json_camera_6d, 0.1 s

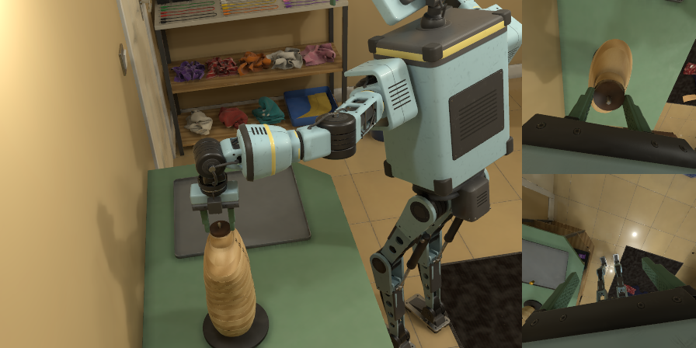R 301 -633 2154, 7 79 61, 79 -42 44, 110. L -102 127 1487, 7 79 61, 100 -8 -1, 51. Base. Camera 1395, -8 -79 -61
{"right": {"position": [0.301, -0.633, 2.154], "rotation": [-0.607, -0.452, 0.653, 0.791, -0.421, 0.444], "gripper": 0.110}, "left": {"position": [-0.102, 0.127, 1.487], "rotation": [-0.039, -0.612, 0.790, 0.997, -0.080, -0.013], "gripper": 0.051}, "base": [0.000, 0.000, 0.000]}

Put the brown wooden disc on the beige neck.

{"right": {"position": [0.301, -0.633, 2.154], "rotation": [-0.607, -0.452, 0.653, 0.791, -0.421, 0.444], "gripper": 0.110}, "left": {"position": [-0.102, 0.128, 1.487], "rotation": [-0.039, -0.612, 0.790, 0.997, -0.081, -0.014], "gripper": 0.064}, "base": [0.000, 0.000, 0.000]}
